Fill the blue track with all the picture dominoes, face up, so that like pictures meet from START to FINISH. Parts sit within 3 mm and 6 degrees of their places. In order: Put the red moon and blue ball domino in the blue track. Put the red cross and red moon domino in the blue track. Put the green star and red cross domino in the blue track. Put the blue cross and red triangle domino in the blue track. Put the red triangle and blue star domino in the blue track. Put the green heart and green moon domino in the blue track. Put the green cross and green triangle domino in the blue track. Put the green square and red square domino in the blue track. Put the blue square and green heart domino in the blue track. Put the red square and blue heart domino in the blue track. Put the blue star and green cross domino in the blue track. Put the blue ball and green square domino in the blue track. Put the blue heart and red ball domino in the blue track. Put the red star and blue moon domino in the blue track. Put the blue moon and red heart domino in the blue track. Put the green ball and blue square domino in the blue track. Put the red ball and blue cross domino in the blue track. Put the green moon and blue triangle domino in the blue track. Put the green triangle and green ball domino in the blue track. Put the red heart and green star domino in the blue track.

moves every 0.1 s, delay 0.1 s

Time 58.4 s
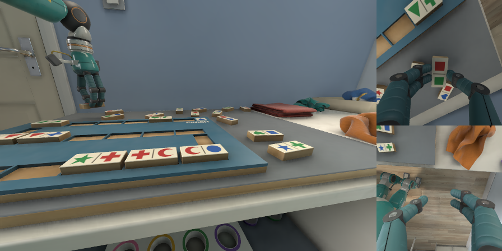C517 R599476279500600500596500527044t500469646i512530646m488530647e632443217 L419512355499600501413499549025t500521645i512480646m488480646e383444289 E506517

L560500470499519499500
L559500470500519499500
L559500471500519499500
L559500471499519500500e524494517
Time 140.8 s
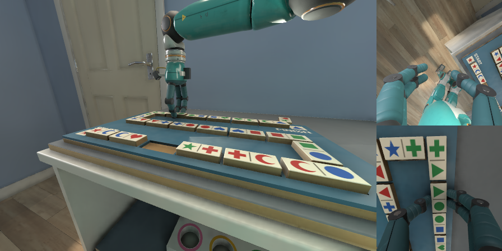C518 R490522355499600501533500594027t500477645i512522646m488521647e548467306 L411479301500600500585500552045t500531645i512470647m488470647e366448247 E506517

R500499500t500496500i500504500m500504500
R500494500t500492500i500507500m500509500
R503488500501501499500t500494500m500507500
R513484499501507499500
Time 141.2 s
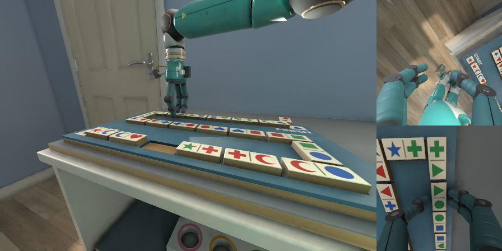C518 R490520354500600501533499594039t500471645i512527647m488527647e548466306 L411479301500600500585500552045t500531645i512470647m488470647e366448247 E506517

R526484498500516500500
R543489496499526501500i500501500
R557496494499534501500
R565500493500539500500
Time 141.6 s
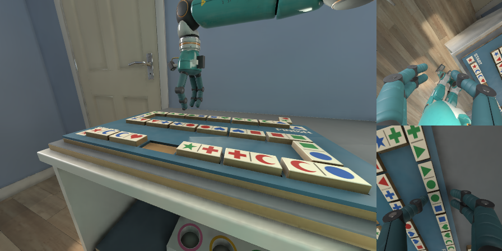C518 R504515354500600501558499581044t500469645i512530647m488530647e560463307 L411479301500600500585500552045t500531645i512470647m488470647e366448247 E506517

R566501493500541500500
R566500494499541500500e555497485
R566500494499541500500e552496481
R566500494500541500500e549498478
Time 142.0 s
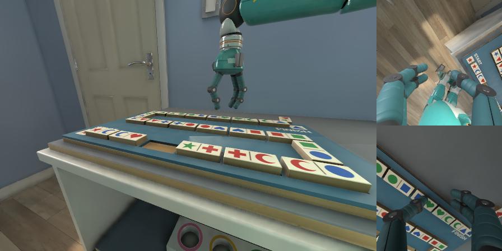C518 R532514352500600501594500534044t500469645i512530647m488530647e586463303 L411479301500600500585500552045t500531645i512470647m488470647e366448247 E506517

R566500493500541500500e546498475
R565500494499540500500e541496473
R562501494499538500500
R551505495499532500500
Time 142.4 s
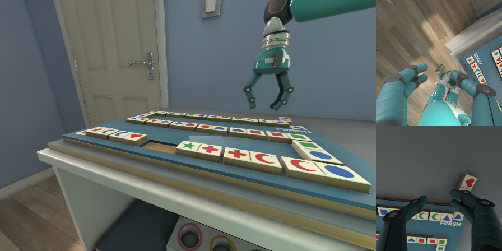C518 R561514349500600501597500475044t500469645i512530647m488530647e607461293 L411479301500600500585500552045t500531645i512470647m488470647e366448247 E506517

R537512496499523500500
R520513499500512499500
R508512500500505499500
R501508500
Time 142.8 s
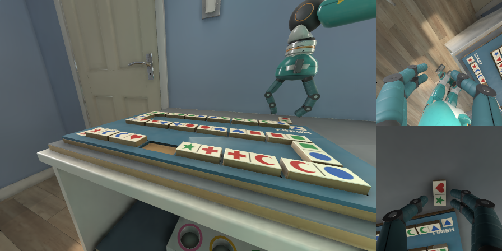C517 R575518343500600500585500447044t500469645i512530647m488530647e615461279 L410478298500600500586500551045t500531645i512470647m488470647e365447245 E506517

R500503500
hold
hold
R499506500t500505500i500495500m500495500
R499512499
